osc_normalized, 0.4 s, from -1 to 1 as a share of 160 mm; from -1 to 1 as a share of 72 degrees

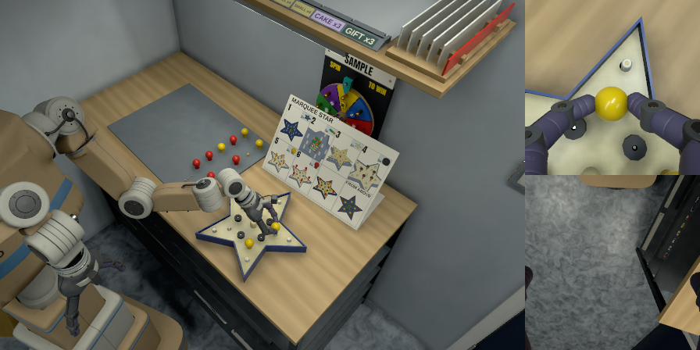R 346 -21 364, 0 0 -100, 0 100 0, 126, tips 0 -74 146, 0 74 147. L 546 451 84, 52 17 -84, 30 -95 0, 22, tips 0 19 146, 0 -20 146. Base. Camera 777 -189 1158, -25 58 -77, 91 41 1

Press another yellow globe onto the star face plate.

[0.000, 0.000, 0.000, 0.000, 0.000, 0.000, -1.00, 0.000, 0.000, 0.000, 0.000, 0.000, 0.000, 0.011, -0.005, -0.007, -0.002, 0.003, 0.004, 0.88, 0.000, 0.000, 0.000, 0.000, 0.000, 0.000, 0.000, 0.000, 0.000]
